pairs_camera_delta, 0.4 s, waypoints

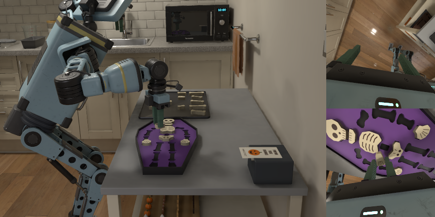R -18 54 1403, 3 95 31, 47 26 -84, 25. L -268 -487 2272, 3 95 31, 32 28 -91, 110. Base. Camera 555, -3 -95 -31

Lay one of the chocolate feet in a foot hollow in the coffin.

R: position x=-8 y=+47 z=-144 rotation rx=-1.0 ry=-26.4 rz=-8.5 grip=-4 | L: position x=+0 y=+0 z=+0 | base forward=+0 left=+0 turn_left=+0.0
